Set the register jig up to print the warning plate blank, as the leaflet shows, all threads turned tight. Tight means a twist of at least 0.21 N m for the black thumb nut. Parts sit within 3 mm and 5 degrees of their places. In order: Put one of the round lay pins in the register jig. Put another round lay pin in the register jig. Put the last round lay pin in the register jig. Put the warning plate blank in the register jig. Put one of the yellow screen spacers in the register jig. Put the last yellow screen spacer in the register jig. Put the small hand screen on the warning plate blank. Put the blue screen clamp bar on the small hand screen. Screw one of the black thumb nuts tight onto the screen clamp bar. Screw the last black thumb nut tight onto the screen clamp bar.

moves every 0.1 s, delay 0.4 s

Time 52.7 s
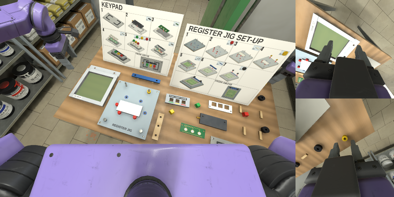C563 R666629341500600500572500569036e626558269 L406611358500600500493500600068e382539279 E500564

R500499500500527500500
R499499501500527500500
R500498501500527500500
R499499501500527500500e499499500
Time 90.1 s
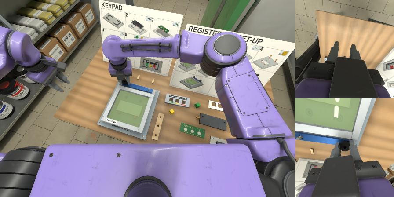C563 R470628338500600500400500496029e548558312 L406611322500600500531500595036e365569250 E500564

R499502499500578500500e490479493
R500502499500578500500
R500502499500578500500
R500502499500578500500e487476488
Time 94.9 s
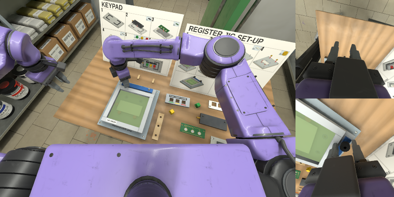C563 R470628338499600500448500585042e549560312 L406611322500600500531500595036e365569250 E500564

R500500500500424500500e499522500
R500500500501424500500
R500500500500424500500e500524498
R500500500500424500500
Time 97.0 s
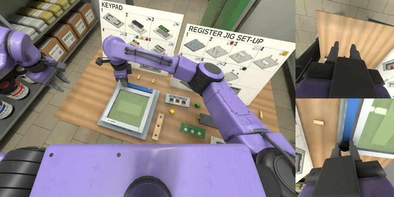C563 R470628338500600500504500400027e549583311 L406611322500600500531500595036e365569250 E500564

R500500500500565500500
R500500500500574500500e503481503
R500500500500577500500
R500500499500577500500e502481502
R500499499500578500500
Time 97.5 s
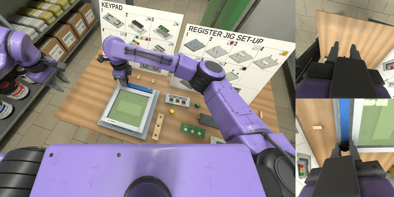C563 R470628338500600500478500403027e549581312 L406611322500600500531500595036e365569250 E500564

R500499499500578500500e502479501
R500499499500578500500e501478500
R500499499500578500500
R500499500500578500500e499478499
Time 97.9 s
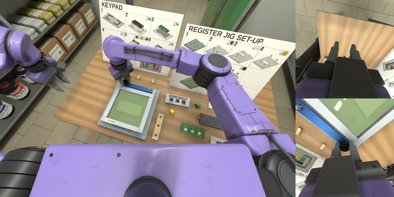C563 R470628338500600500414500450027e550575313 L406611322500600500531500595036e365569250 E500564

R500499500500578500500
R500499500500578500500e496478498
R500499500500578500500
R500499500500578500500e494476496
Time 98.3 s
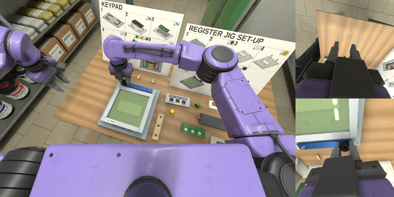C563 R470628338500600500405500531027e551568313 L406611322500600500531500595036e365568250 E500564

R500499499500577500500e494476495
R500499499500577500500
R500499499500577500500e491478494
R500499499500578500500
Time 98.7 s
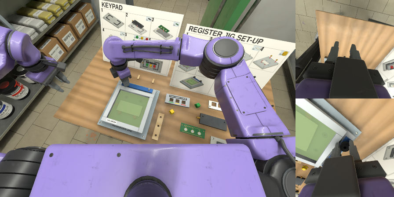C563 R470629338499600500459500591027e550561312 L406611322500600500531500595036e365569250 E500564

R500499499500578500500e489476491
R500499499500578500500e488476490
R500499499500578500500
R500499499500578500500e486478488
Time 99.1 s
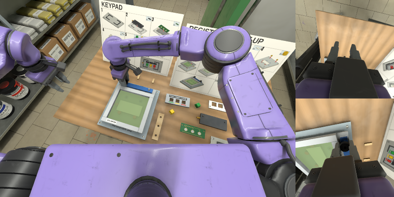C563 R470628338500600500540500592027e547553311 L406611322500600500531500595036e365569250 E500564

R500499499500578500500
R500499499500578500500e484479486
R499499498500578500500
R499499498500578500500e482481484
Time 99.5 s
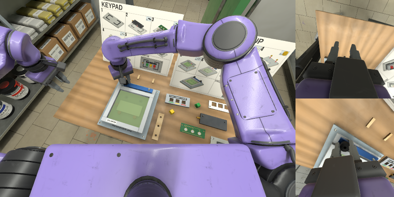C563 R470629338500600500595500531027e544546308 L406611322500600500531500595036e365569250 E500564

R499499498500578500500
R499499498500578500500e485487486
R499499498500574500500e488490489
R499499499500554500500
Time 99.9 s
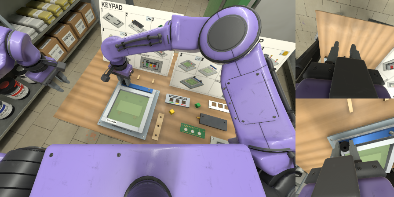C563 R470629338500600500587500450027e539539303 L406611322500600500531500595036e365569250 E500564

R499499499500531500500
hold
R499499499500504500500
hold
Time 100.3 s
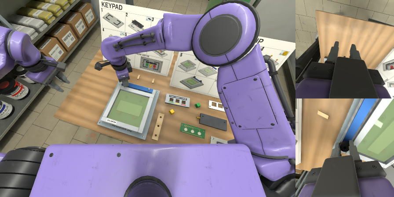C563 R470629338500600500522500403027e534535299 L406611322500600500531500595036e365569250 E500564

hold
R499499499500499500515
hold
R500499499
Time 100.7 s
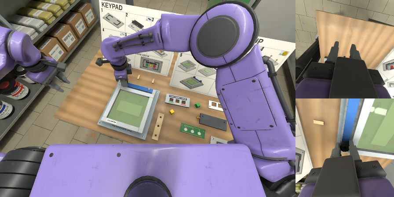C563 R470629338500600500504500400027e532534298 L406611322500600500531500595036e365569250 E500564

hold
R501500500500496500500
R501500500500477500500
R500500500500455500500e512510511
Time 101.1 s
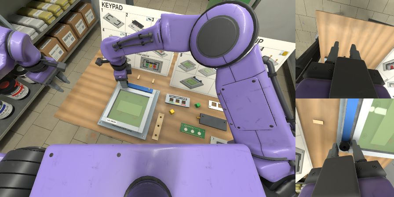C563 R470629338500600500504500400042e532534298 L406611322500600500531500595036e365569250 E500564

R500500500500436500500
R500500500500428500500e519518517
R501499501500425500500
R501500500500424500500e519521517
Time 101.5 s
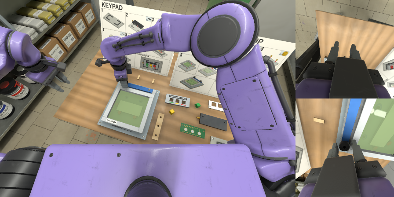C563 R470628338500600500515500401042e533534298 L406611322500600500531500595036e365569250 E500564

R500500500500424500500
R500500500500424500500e516523515
R500500501500424500500
R500500501500424500500e514524512
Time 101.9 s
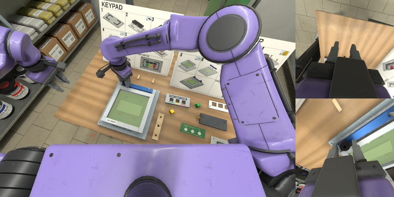C563 R470628338500600500579500438042e538538303 L406611322500600500531500595036e365569250 E500564

R500500501500424500500
R500500500500424500500e510526510
R500500500500424500500
R500500500500424500500e508527508
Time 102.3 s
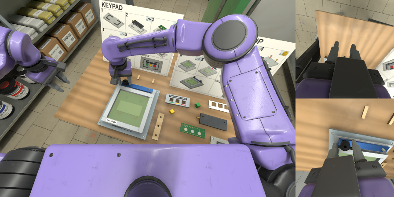C563 R470628338500600500599500516042e543545307 L406611322500600500531500595036e365569250 E500564

R501500500500424500500
R501500500500424500500e507526506
R501500500500424500500
R500500500501424500500e504525504
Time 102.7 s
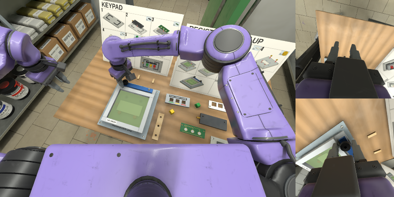C563 R470628338500600500556500583042e547552310 L406611322500600500531500595036e365569250 E500564

R500500500501424500500
R500501500500423500500e502525502
R501500500500423500500
R501501500500424500500e501524501 Le500500500
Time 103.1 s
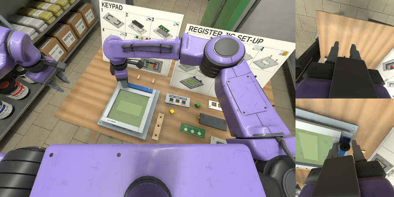C563 R470628338500600500477500597042e549560312 L406611322500600500531500595036e365569250 E500564

R500500500500424500500
R500500500501424500500e501524499
R500500500501424500500
R500500500500424500500e498522498
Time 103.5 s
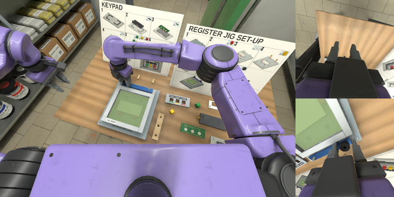C563 R470628338500600499413500549042e550567313 L406611322500600500531500595036e365569250 E500564

R501500500500424500500
R500500500500427500500e497521497
R500500500500446500500
hold
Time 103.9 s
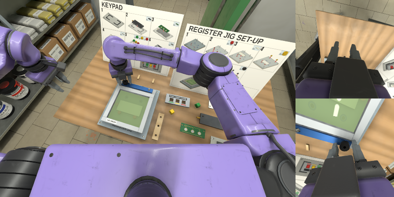C563 R470628338500600500405500470042e551574313 L406611322500600500531500595036e365569250 E500564

hold
hold
R500500500500499500500
hold
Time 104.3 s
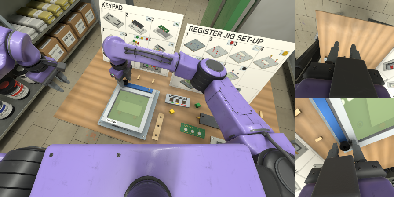C563 R470628338500600499448499414042e550580312 L406611322500600500531500595036e365569250 E500564

hold
R501500500500500500460
R501500500500500500460
R501500500500500500463
hold
R500500499500504500500
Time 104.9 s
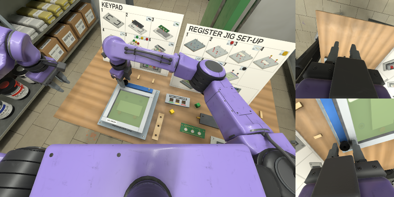C563 R470628338500600499454500411042e550581312 L406611322500600500531500595036e365569250 E500564

R500500499500523500500
R500500499500544500500e501489502
R500500499500562500500
R500500499500571500500e503483502
R500500499500574500500
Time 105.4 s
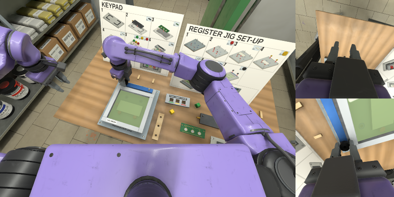C563 R470628338500600500453500412028e550581312 L406611322500600500531500595036e365569250 E500564

R500500499500575500500e502482501
R500500499500575500500
R500500499500575500500e500481501
R500500499500575500500
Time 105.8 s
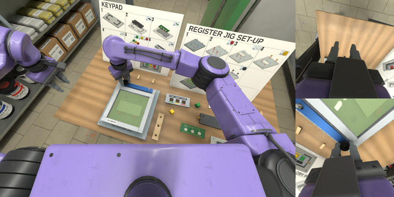C563 R470628338500600500415500448028e550576313 L406611322500600500531500595036e365569250 E500564

R499500499500575500500e499479499
R499500499500575500500
R499500499500575500500e495479498
R499500499500575500500
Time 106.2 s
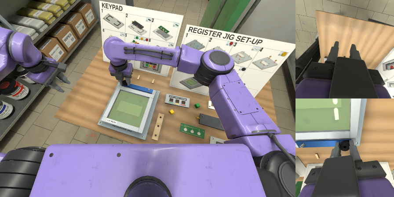C563 R470629338500600500403500526028e550571313 L406612322500600500531500595036e365569250 E500564

R499500499500575500500e494479497
R499500499500575500500
R499500499500575500500e493478495
R499500499500575500500
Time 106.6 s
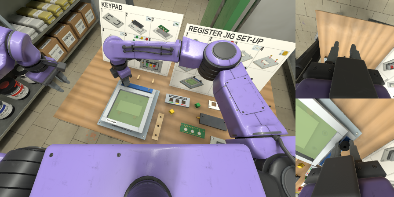C563 R470628338500600500452500588028e550563313 L406611322500600500531500595036e365569250 E500564

R499500499500575500500e491478493
R499501500500575500500
R499501500500575500500e489478491
R499501500500575500500
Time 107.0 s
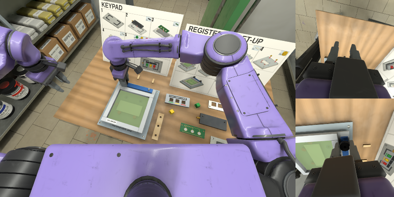C563 R470629338500600500530500595028e548556312 L406611322500600500531500595036e365569250 E500564

R499501500500575500500e487479489
R499501500500575500500
R499501500500575500500e485480487
R499501499500575500500
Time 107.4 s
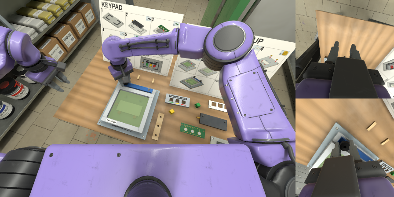C563 R470628338500600500590500544028e545549309 L406611322500600500531500595036e365569250 E500564

R500501499500575499500e483482486
R500501499500575499500
R500501499500571499500e483485485
R500501499500552499500
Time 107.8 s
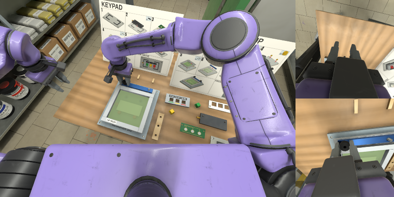C563 R470628338500600500594500466028e541542306 L406611322500600500531500595036e365568250 E500564

R500501499500531499500
hold
hold
hold
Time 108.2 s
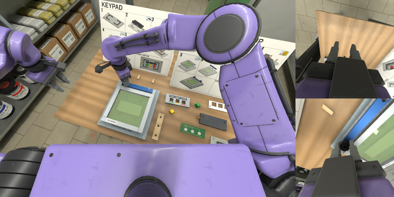C563 R470628338500600500541500409028e536536301 L406611322500600500531500595036e365569250 E500564

hold
R500501499500499500514
hold
hold
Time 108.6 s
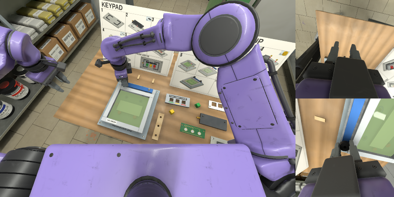C563 R470629338500600500514500401028e534535299 L406611322500600500531500595036e365569250 E500564

hold
R500499500500496500500
R500499500500477500500
R500499500500455500500e512510511
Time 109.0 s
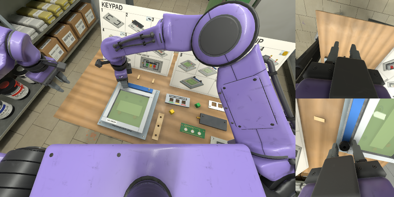C563 R470629338500600500514500401042e533535299 L406611322500600500531500595036e365569250 E500564

R500500500500436500500
R501500500500427500500e519519517
R501500501500425500500
R501500500500424500500e518522516
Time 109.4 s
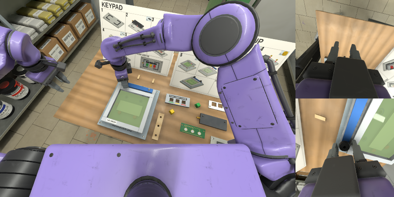C563 R470629338500600500525500403042e534535299 L406611322500600500531500595036e365569250 E500564

R501500501500424500500
R500500500500424500500e515524514
R500500500500424500500
R500500500500424500500e512525511
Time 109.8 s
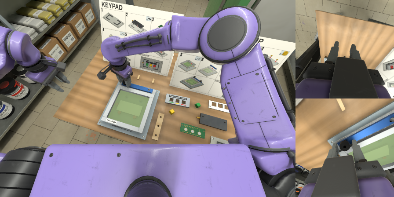C563 R470628338500600500585500447042e539540304 L406611322500600500531500595036e365569250 E500564

R500500500500424500500
R500500500500424500500e510526509
R500500501500424500500
R501500501500424500500e509525507
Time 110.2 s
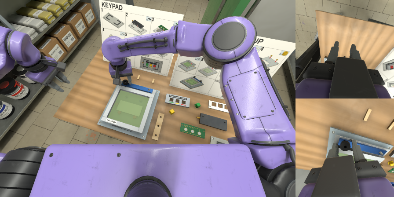C563 R470629338500600500597500526042e544547308 L406611322500600500531500595036e365569250 E500564

R501500500501424500500
R500500500501424500500e507525505
R500500500500424500500
R500500500500423500500e505526503
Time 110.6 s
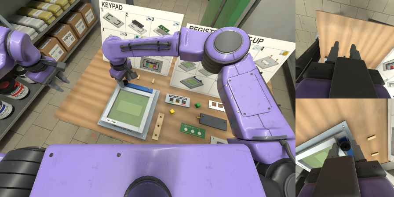C563 R470628338500600500547500588042e547554311 L406611322500600500531500595036e365569250 E500564

R500500500500424500500
R500500500500423500500e503525502
R500500500500424500500
R501500500500424500500e502522500
